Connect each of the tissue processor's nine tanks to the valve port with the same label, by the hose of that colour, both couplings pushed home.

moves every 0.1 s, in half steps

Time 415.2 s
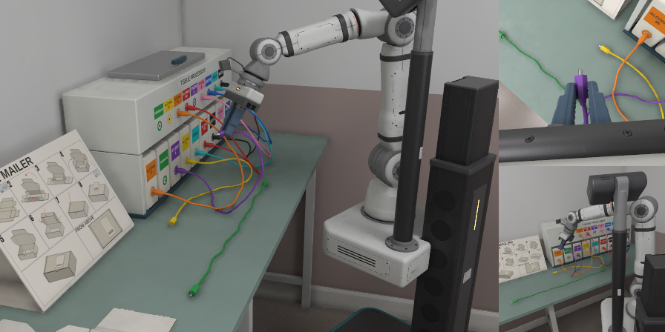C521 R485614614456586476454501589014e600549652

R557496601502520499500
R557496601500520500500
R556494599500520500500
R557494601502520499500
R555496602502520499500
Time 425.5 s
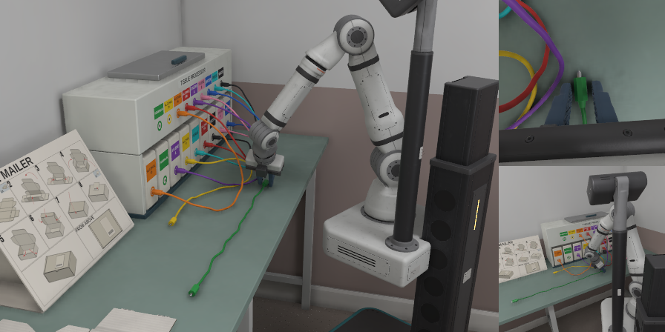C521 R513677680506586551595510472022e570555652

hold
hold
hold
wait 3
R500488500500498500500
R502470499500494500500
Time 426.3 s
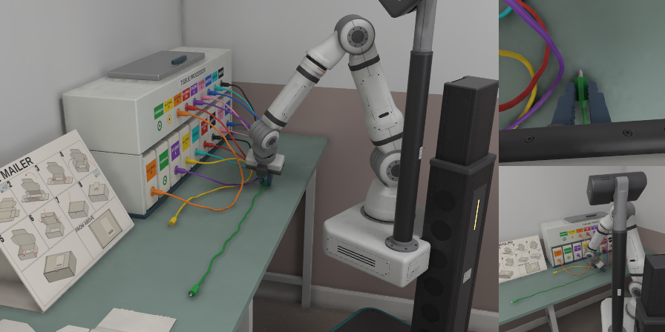C521 R513677680505586551596510472014e571555652

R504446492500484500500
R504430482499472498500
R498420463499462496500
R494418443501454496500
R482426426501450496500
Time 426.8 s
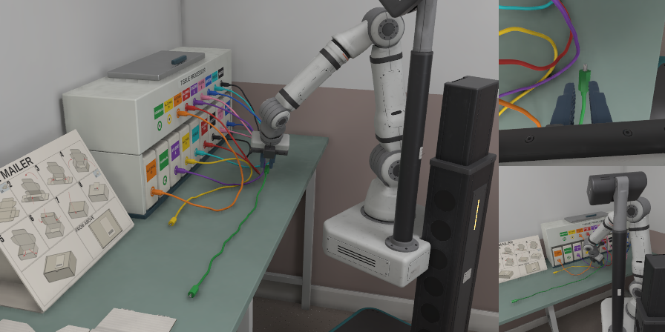C521 R513658671491586550600508503013e589550651

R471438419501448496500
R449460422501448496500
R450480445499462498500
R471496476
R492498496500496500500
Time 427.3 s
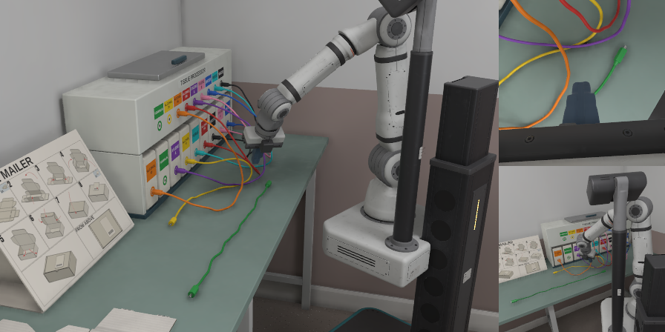C521 R504650657478586545594506533000e593549650

hold
hold
hold
R510506516500508500524
R521514531499516498500
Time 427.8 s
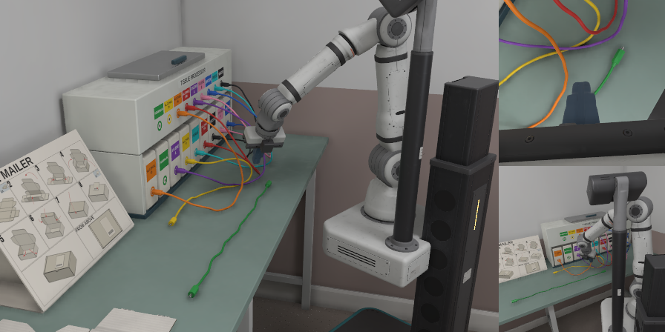C521 R504650658479586546594506532000e593549650

R530522545501530497500
R532524551501540496500
R534530556501548496500
R534534558501550496500
R530538553501548496500
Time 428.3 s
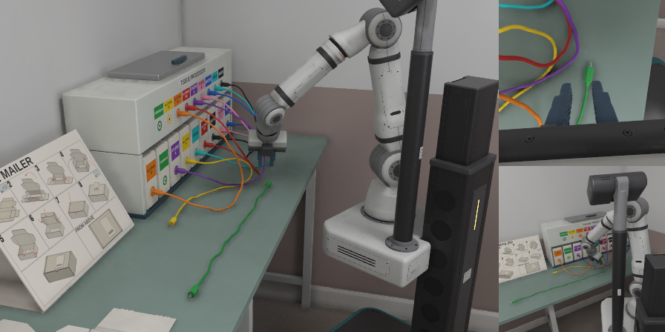C521 R513658673501586550600502493024e587550651

R523542543499544496500
R510542530499532496500
R499538517499520498500
R497524505499510498500
R500510500
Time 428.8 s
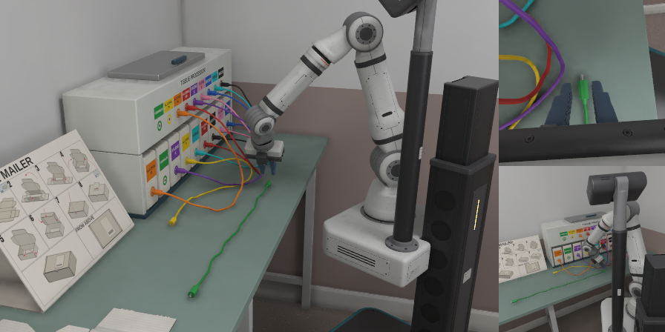C521 R515667678514587548596500472024e576553652

hold
hold
R500518500
R500536500501498502500
R498546501
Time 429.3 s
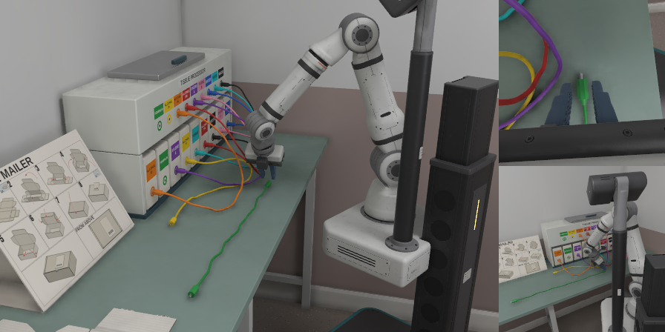C521 R515672678513587548596500473024e573554652

R498540501
R500532500
R500522500
hold
R500502500
R500502500
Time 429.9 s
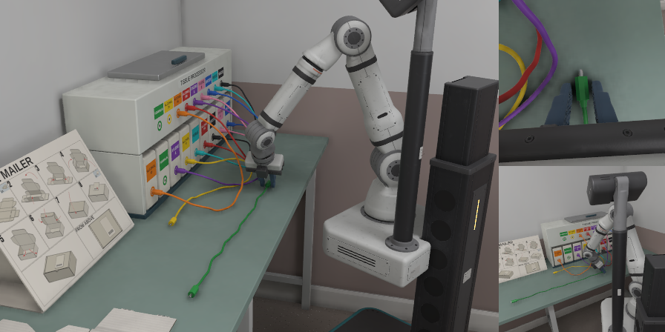C521 R515678678513587548596500473024e568556652

hold
R500502500500500500476
hold
hold
hold
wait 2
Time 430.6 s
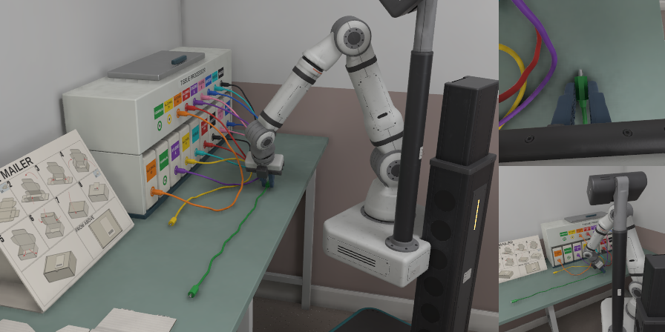C521 R515678678513587548596500473014e568556652

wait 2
R498486501500496500500
R498466501500492500500
R494442494501480502500
R487426485500468500500
R470418468502454499500
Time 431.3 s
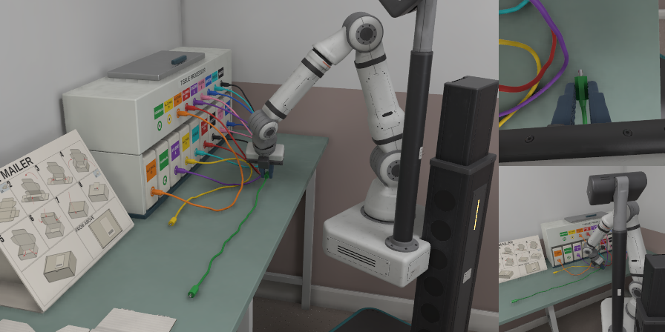C521 R514670678508587549598501483014e578552652

R452420453502448499500
R435432439500444500500
R426444436500444500500
R416464439500442500500
R407480443500442500500
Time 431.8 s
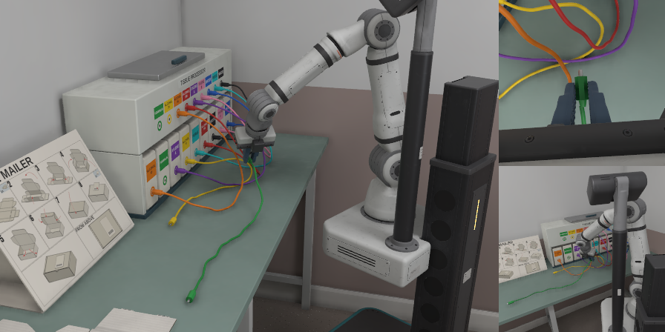C521 R497651663482586547594500535014e585551649

R399500450500444500500
R395512457501444502500
R396526465501442502500
R396534472501442502500
R394538479498442501500
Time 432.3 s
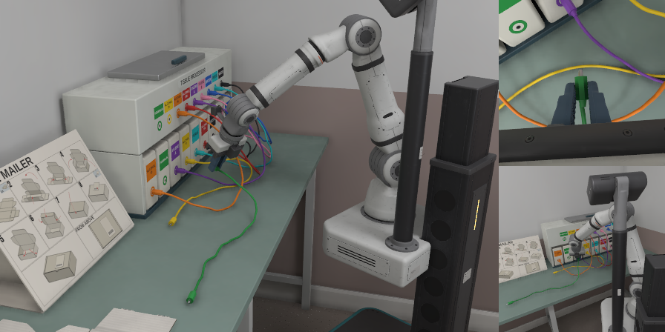C521 R471655652462586533565500576014e571555647

R394538487498444501500
R403536501501450502500
R417534509501458502500
R437526513498470501500
R458518512498484501500
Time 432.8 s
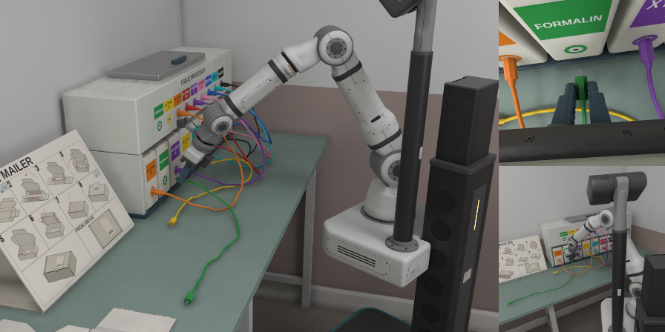C521 R448664652452586515530500595014e555562649

R479508507
R492502503500498500500
hold
hold
R497502499
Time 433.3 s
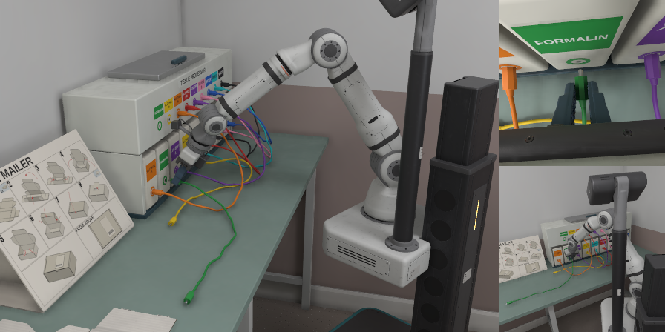C521 R445665652451586513527501596014e552564650

R494502500
R490502501
R492500501
R494500500
R494500500
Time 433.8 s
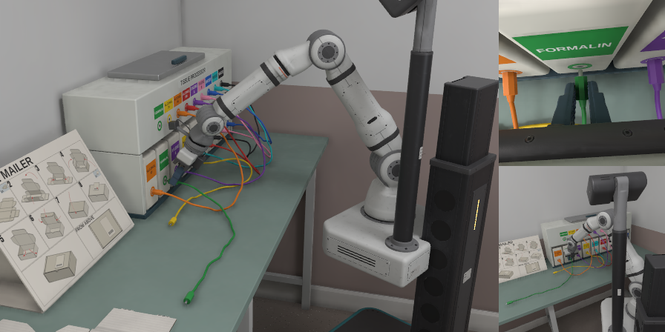C521 R443666652451586513527501596014e551565650

R491500503
R487500504
R485500505
R481500506501500502500
R477502508
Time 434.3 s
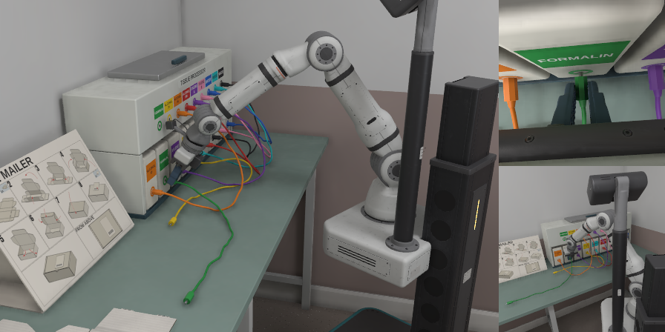C521 R441665653452587513527500596014e549566650

R473502509
R469502508
R465502510
R469502508
hold
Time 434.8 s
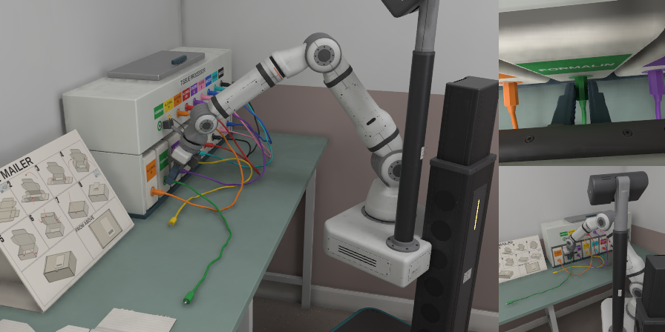C521 R440665653453587513527500596014e547567650

hold
R485502505
R496502501
R502502499
R504502499
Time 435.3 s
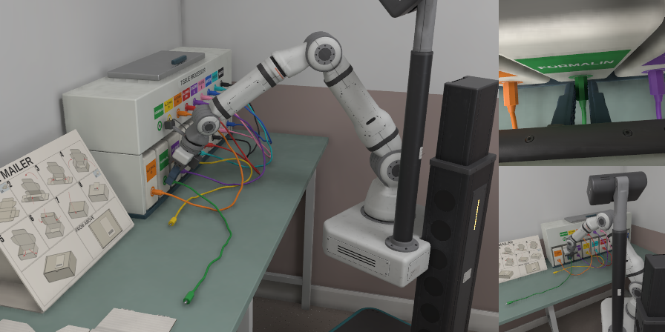C521 R440665653451586513527501596014e549566650

hold
hold
R500500500
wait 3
R500500500500500500520
hold
hold
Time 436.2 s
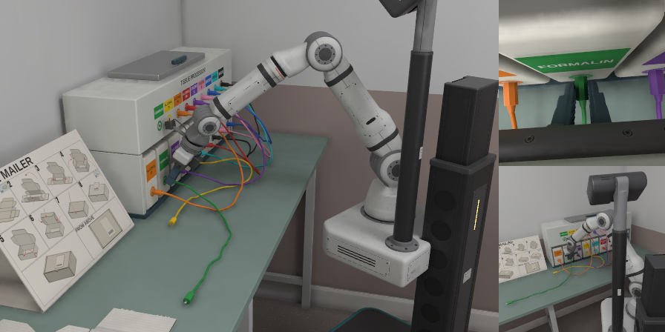C521 R440665653450586513527501596019e549566650

hold
hold
hold
R504496499
R513486496
R521476489500496500500
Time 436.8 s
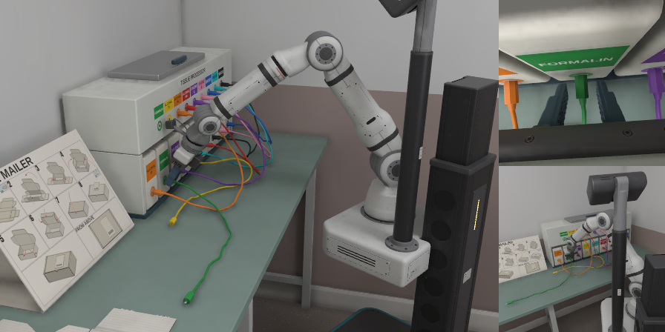C521 R441665653450586513527501596034e550565650

R527466474500486500500
R527468461499474498500
R521476449499460498500
R514488442500450500500
R509496438500448500500
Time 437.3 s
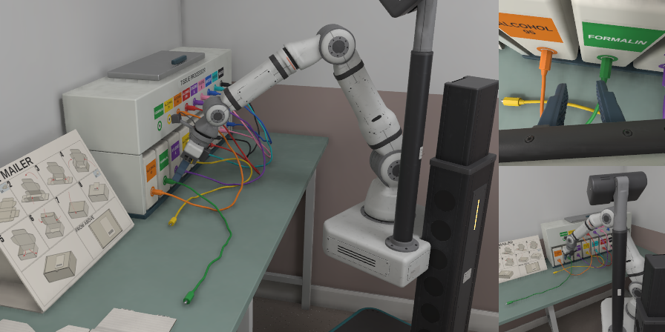C521 R447658643449586500501500600034e558561649

R508498436500446500500
R506502435500446500500
R504504435500446500500
R501504434500446500500
R502506436500446500500
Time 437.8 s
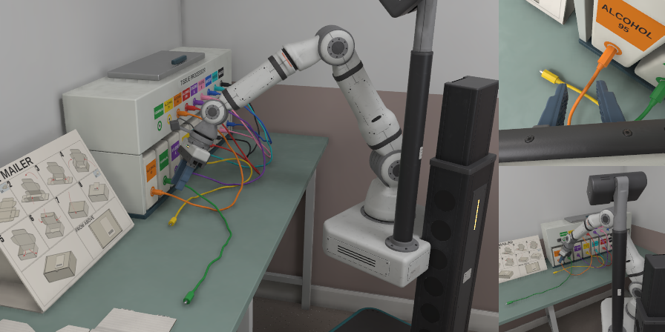C521 R448659627455586478456500590034e556562648

R502510438500446500500
R501514441500448500500
R497522448500452500500
R495528461500458500500
R495532479500470500500
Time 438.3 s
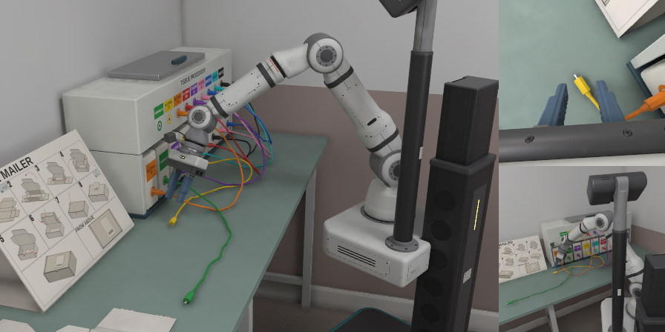C521 R448663613469586461422500563034e548567646

R495528491500482500500
R497518499
R498506501501498502500
hold
R500498500500500500500
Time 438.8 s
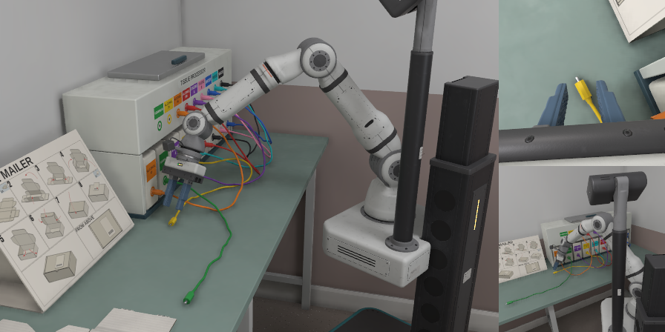C521 R447667612471586459417500556034e544569646

hold
hold
R500518500500502500500
R500538500500504500500
R500546500
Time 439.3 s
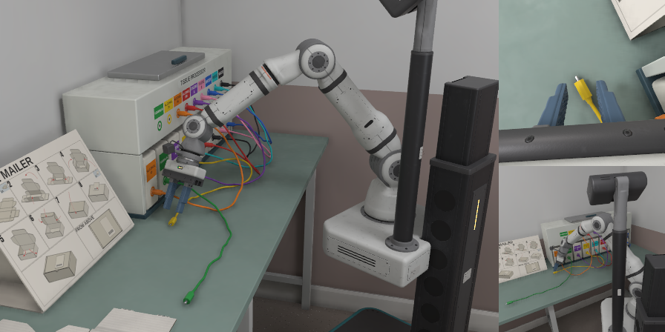C521 R447671612471587459418500557034e543571645

R500540500502502499500
R500530500
R500522500
hold
R500504500
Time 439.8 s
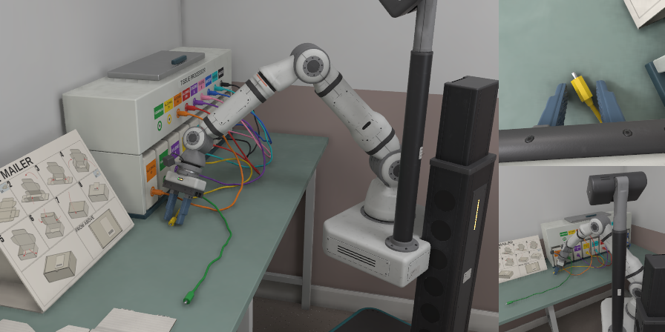C521 R447678612471587460419500558034e540573645

hold
hold
R500498500500500500466
hold
hold
hold
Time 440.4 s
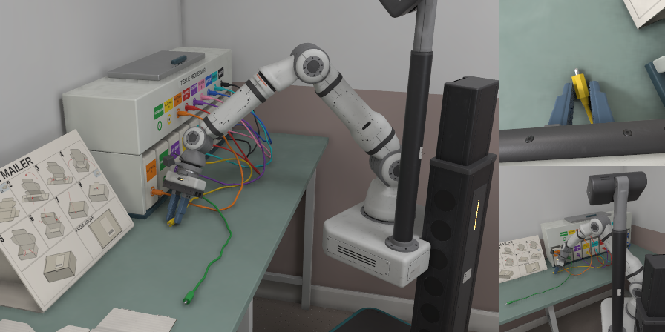C521 R447678612471587460419500558015e540573645

hold
hold
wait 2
R500484500500502500500
R504466499500504500500
R517442501500510500500
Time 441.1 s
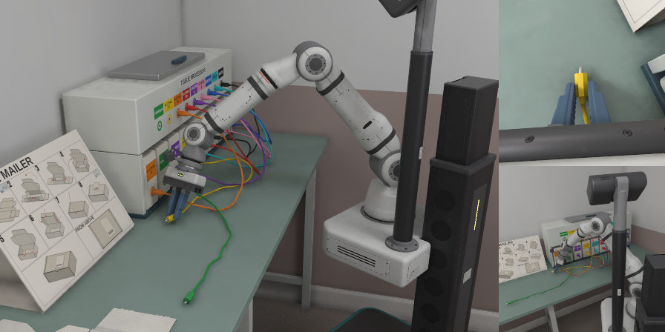C521 R447674612470587460420500560014e542572645

R534432501500516500500
R562432502500522500500
R581446502500524500500
R562468502500516500500
R525488500499506498500
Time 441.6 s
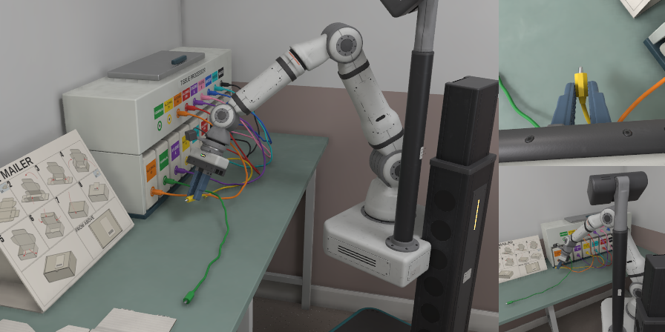C521 R462660612464586465430499572014e560559645

hold
hold
hold
hold
hold
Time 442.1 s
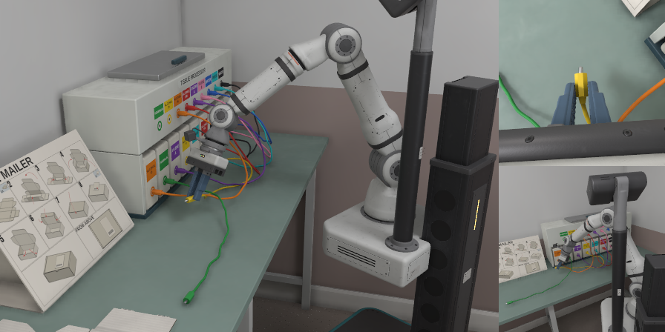C521 R461661612465587465430500572014e560559645

hold
hold
hold
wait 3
R545488502500512500500
R589476506500524500500
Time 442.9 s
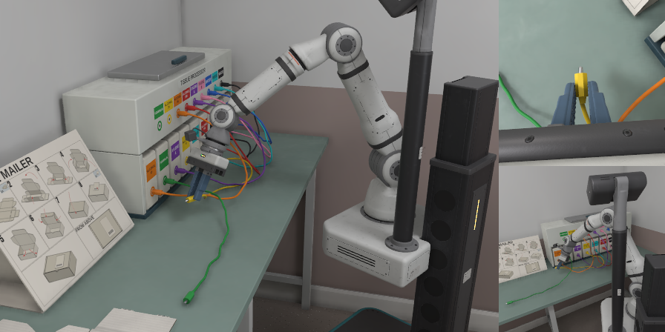C521 R464660612464587466432501574014e563558646

R616466514501528502500
R611466522500528500500
R601464536501528497500
R595454550501530497500
R583448565501530497500
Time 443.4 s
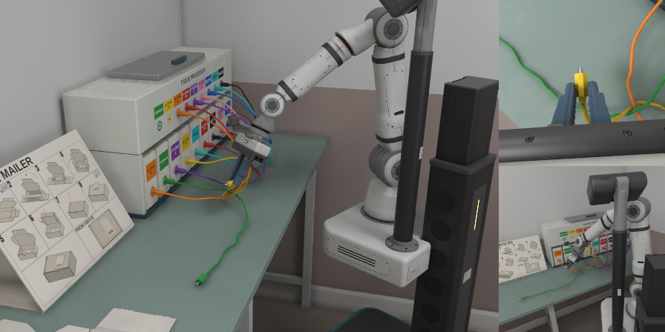C521 R491650619455586477453500588014e594549651

R568442576499530498500
R544438587499530498500
R519434593502530499500
R482432590502530499500
R450434582502530499500
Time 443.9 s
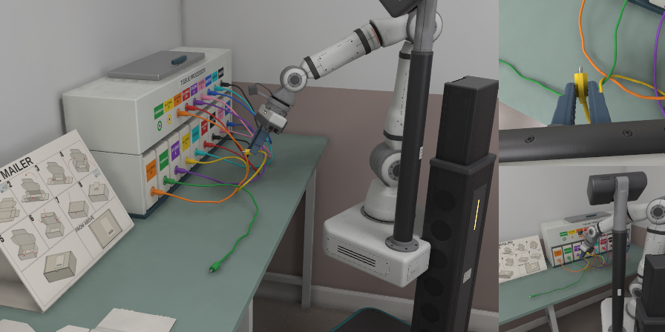C521 R500634640451586488478500597014e615549654

R420444571502530499500
R406452559502530499500
R399458551500530500500
R396462548501530502500
R393470544501528502500
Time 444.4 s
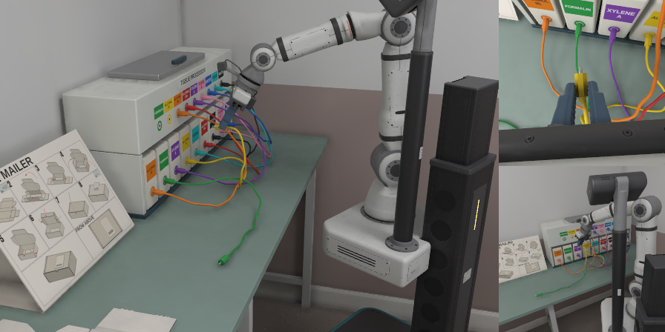C521 R476622655450587502504500600014e597549653

R394480542501528502500
R401492538501526502500
R413502531501522502500
R433506520501514502500
R454508513500508500500
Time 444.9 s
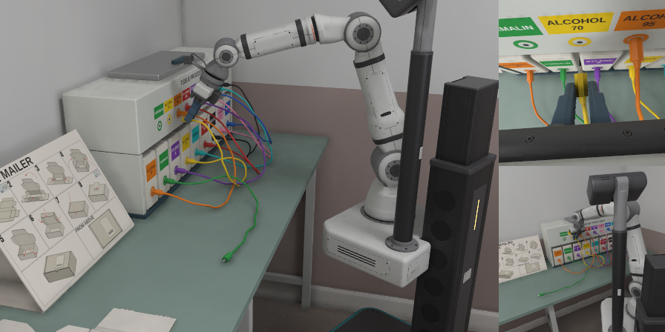C521 R453621664451586512524500597014e574554654

R477504506
hold
hold
R502498499
hold
hold
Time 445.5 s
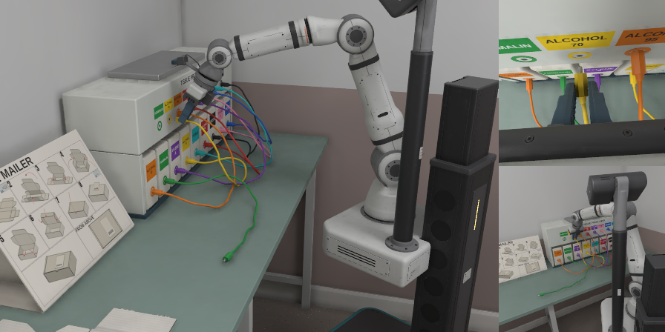C521 R450621665451586513525500597014e571555654

R498498501499502498500
R494500502498502494500
R492500503499502492500
R491500503499502492500
R490498501
